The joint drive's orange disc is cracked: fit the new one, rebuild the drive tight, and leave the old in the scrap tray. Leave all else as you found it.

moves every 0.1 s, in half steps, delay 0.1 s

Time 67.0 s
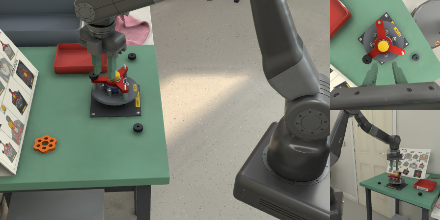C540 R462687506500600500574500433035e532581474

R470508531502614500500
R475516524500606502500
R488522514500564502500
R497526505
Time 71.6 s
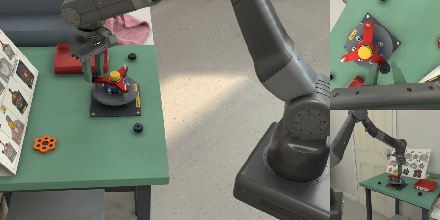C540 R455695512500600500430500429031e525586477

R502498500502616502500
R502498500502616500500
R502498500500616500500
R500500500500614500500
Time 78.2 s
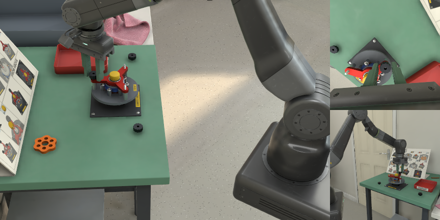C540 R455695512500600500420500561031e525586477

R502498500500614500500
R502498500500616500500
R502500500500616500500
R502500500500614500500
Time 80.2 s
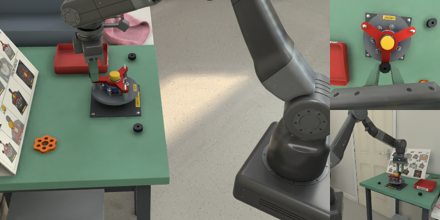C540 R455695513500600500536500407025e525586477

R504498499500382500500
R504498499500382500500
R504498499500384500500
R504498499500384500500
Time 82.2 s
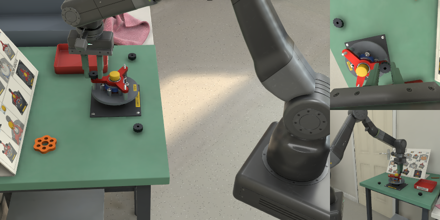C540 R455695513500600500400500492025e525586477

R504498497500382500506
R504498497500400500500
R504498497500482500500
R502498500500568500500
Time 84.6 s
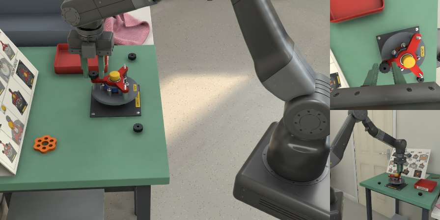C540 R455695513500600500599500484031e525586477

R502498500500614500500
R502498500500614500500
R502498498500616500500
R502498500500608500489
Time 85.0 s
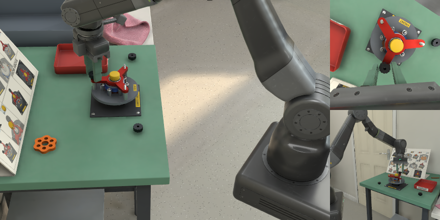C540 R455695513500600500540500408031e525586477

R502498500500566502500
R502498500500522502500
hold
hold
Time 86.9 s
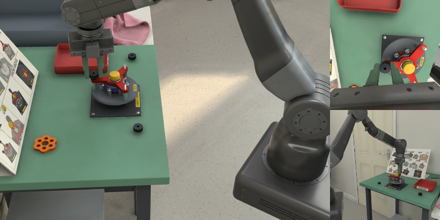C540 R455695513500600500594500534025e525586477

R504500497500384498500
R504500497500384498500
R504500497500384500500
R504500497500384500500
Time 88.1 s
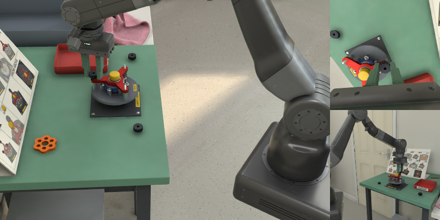C540 R455694513500600500401500513025e525586477

R504500499500386500510
R502500500500386500507
R502500500500400500500
R502500500500482500500
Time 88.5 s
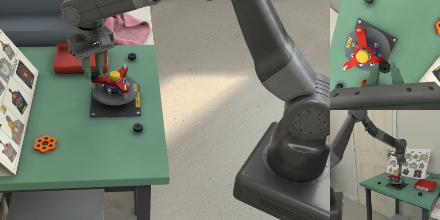C540 R455694513500600500427500432026e525586477

R502498500500570500500
R502498500500608500500
R502498500500616500500
R502498500500616500500
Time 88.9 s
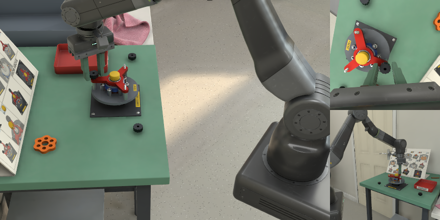C540 R455695513500600500406500466032e525586477

R502498500502616500500
R502498500502616500500
R502498500500614502500
R502498500500614502500
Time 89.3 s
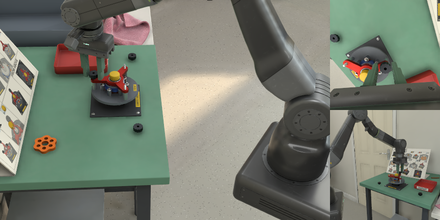C540 R455695512500600500414500551032e525586477

R502498500500616500500
R502500500500616500500
R502500500500614500500
R502498500500614500500
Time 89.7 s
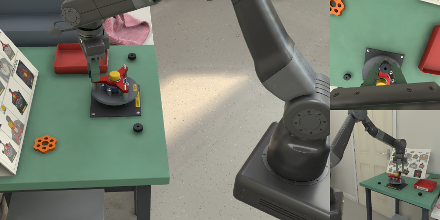C540 R455695513500600501486500599032e525586477

R502498500500614500500
R502498500500614500500
R502498500500616502500
R502498500500616502500
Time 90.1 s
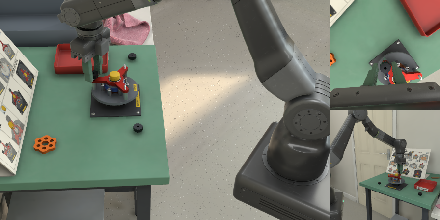C540 R455695512501600500558499581032e525586477

R504498499500614500500
R502500502500614500500
R502500500500616502500
R502498500500616502500
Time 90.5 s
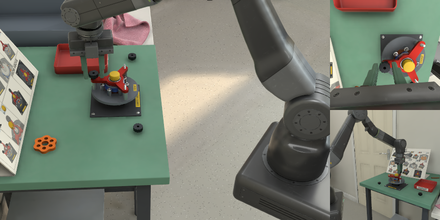C540 R455695513501600500600499506032e525586477

R502496500500614500500
R502498500500614500500
R502500500500616502489
R502498500500616502500
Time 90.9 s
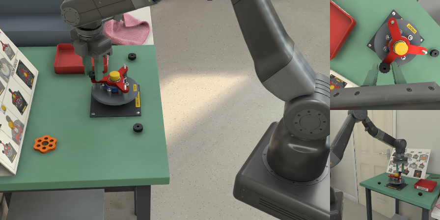C540 R455695513501600500568500426032e525586477

R502498500500598500500
R502498500500516500500
R502498500500430500500
R502498498500392500500
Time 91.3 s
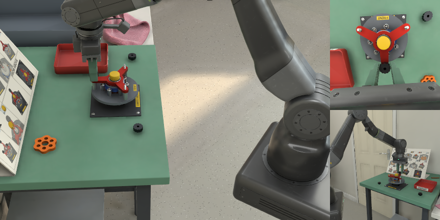C540 R455695513500600500518500402025e525586477

R502498498500384500500
R502498498500384500495
R502498498500384500500
R504498497500384500500
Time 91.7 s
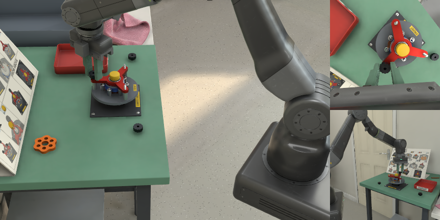C540 R455695513500600500586500449025e525586477

R504498497500384500500
R504498497500384498500
R504496497500386498500
R504496497500386498500
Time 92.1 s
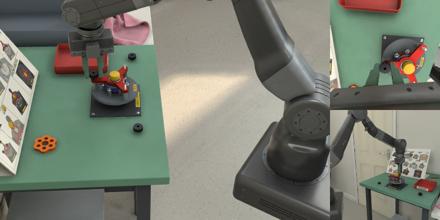C540 R455694513500600501590500545025e525586477

R504496497500384498500
R504496497500384498500
R502496500498384500500
R502496500498384500500
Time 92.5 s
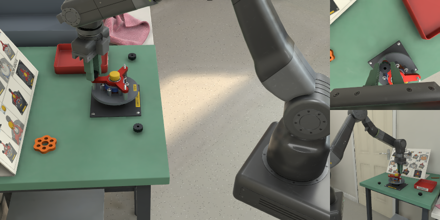C540 R455694513500600501533499594025e525586477

R502496498500384500500
R502496498500386500500
R502496498500386500500
R502496498500384500500
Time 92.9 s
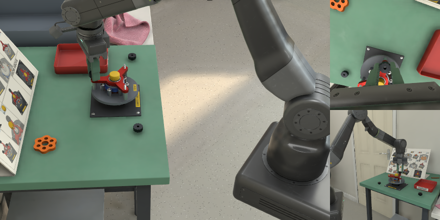C540 R455694513500600500448500585025e525586477

R502496498500384500500
R502496498500384500500
R502498498500386500500
R504498497500386500500
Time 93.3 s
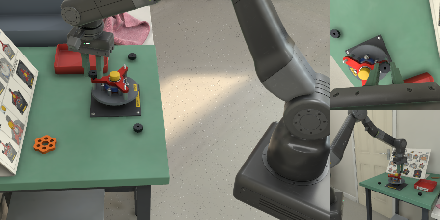C540 R455694513500600500401500513025e525586477

R504498497500384500500
R504498497498384500500
R504498497498394498500
R504498497500436500500
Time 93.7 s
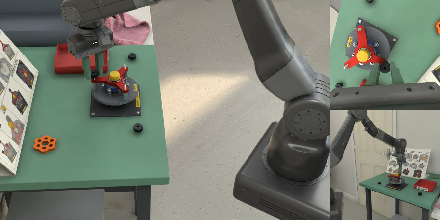C540 R455694513500600500427500431025e525586477

R502498498500478500500
hold
hold
R504488499
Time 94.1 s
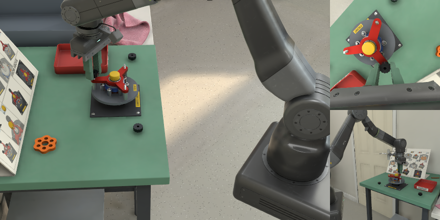C540 R455694513500600500451500413025e525586477

R500474500500508500500
R481464505500548500500
R459464510500592500500
R442478517500610500500
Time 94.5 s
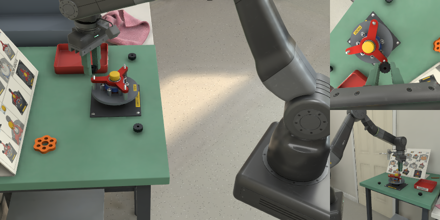C540 R453689513500600500437500422025e526586477

R432494518500614500500
R430510518500614502500
R436524518500614502500
R451542513500614502500
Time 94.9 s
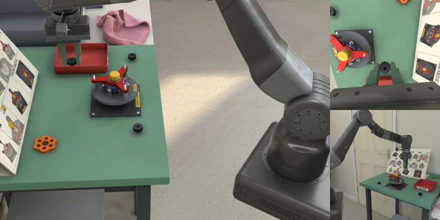C540 R436688517500600500400500508025e513597480

R469560509500614500500
R484570502500612500500
R496574501502612502500
R502568500502604502500
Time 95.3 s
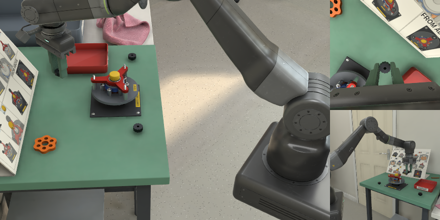C540 R430700519501600500433501575025e507604482

R504558499500590502500
R504544501498554500500
R502526502500518500510
R502514500
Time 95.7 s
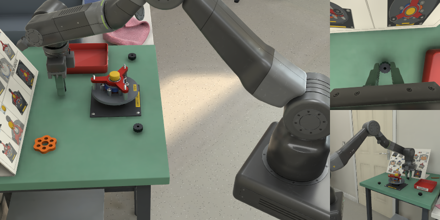C540 R430713519500600500491500600025e503609483

R502506498
hold
hold
hold
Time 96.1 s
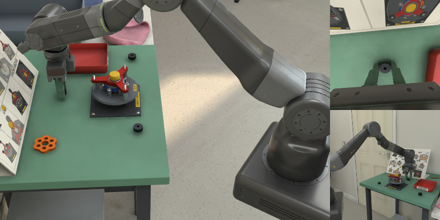C540 R430716519500600500492500600035e502610483

hold
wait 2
R502484502
R502464502500500500509
R504436499
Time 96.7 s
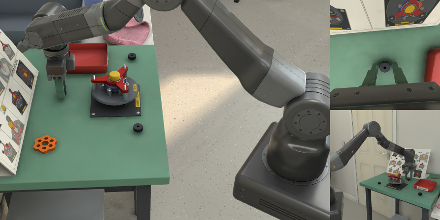C540 R430713519500600500492500600035e502610483

R510412499
R530402496
R552408494
R577432491
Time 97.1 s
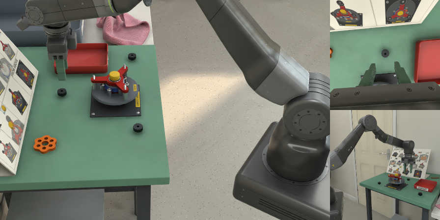C540 R434695518500600501492499600044e509601481

R599460487
R609482486
R609496486
R595508488
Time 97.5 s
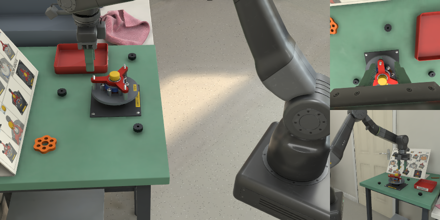C540 R456687516500600501492499600044e526585478

R575516489
R544524494
R514528498
R502526500
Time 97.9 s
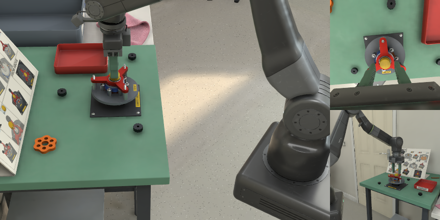C540 R469692514500600500492500600044e535580477

R502522500
hold
R502502500
R500498500500500502478
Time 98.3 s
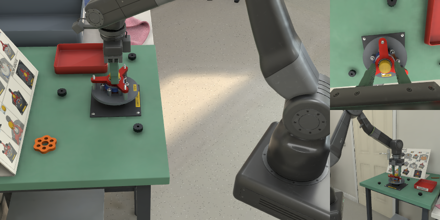C540 R469696514500600500492500600044e533581477

hold
hold
hold
hold
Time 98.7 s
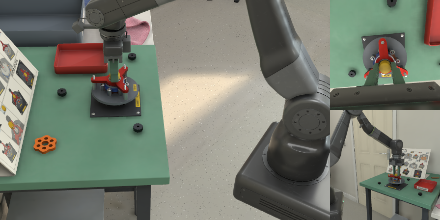C540 R469696514500600500492500600027e533581477

hold
R502498500500500500494
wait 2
R502484500
R502468500
R502460498
R504458497
